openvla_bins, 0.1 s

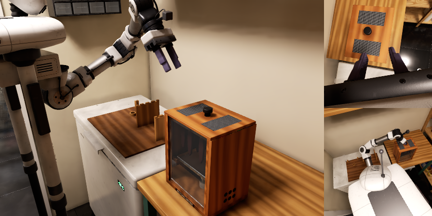R 33 -135 840, 44 90 1, -61 31 -73, 46. Base. Camera 1504, -3 -92 -38

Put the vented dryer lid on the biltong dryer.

done
